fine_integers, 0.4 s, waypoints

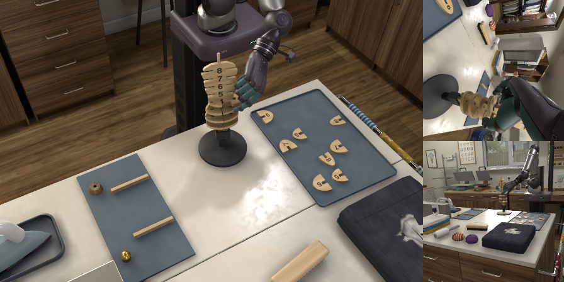R 460 -188 1086, -24 -69 -69, 94 -33 0, 38, tips 15 10 124, 15 82 126, 6 44 71, -10 41 62, -21 39 57. Base. Camera 1203 -713 1950, -56 34 -75, 51 86 1
45973,-18771,108579,20596,14634,-8899,3802,1545,1021,12438,1530,8209,12555,630,4439,7058,-988,4056,6233,-2109,3905,5716,0,0,0

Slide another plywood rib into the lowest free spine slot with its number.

46211,-17972,108596,20662,14640,-8834,3837,1550,1053,12441,1534,8221,12553,629,4368,7443,-986,4083,6544,-2089,3846,6478,-9,-18,0
